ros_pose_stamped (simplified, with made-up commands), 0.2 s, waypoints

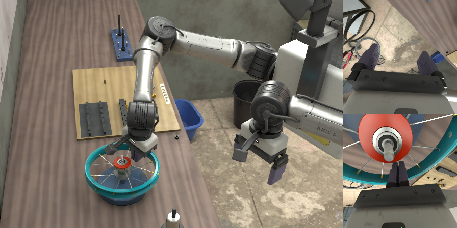R 562 -240 935, -7 -17 -98, 18 -97 15, 2. L 500 135 1140, 0 0 -100, 0 -100 0, 94. Base. Camera 1157 561 1830, -54 -60 -60, -77 64 5
right_pose: {position: {x: 0.5618, y: -0.2402, z: 0.9347}, orientation: {x: 0.992, y: 0.088, z: -0.042, w: 0.082}}
right_gripper: {position: 0.0022}
left_pose: {position: {x: 0.5000, y: 0.1352, z: 1.1397}, orientation: {x: 1.000, y: 0.000, z: 0.000, w: 0.001}}
left_gripper: {position: 0.0940}
base: {forward: 0.0000, left: 0.0000, turn_left: 0.000}

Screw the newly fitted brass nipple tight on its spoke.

right_pose: {position: {x: 0.5611, y: -0.2402, z: 0.9338}, orientation: {x: 0.969, y: 0.160, z: -0.069, w: -0.176}}
right_gripper: {position: 0.0004}
left_pose: {position: {x: 0.4997, y: 0.1358, z: 1.1398}, orientation: {x: 1.000, y: 0.000, z: 0.000, w: 0.000}}
base: {forward: -0.0001, left: 0.0000, turn_left: 0.000}
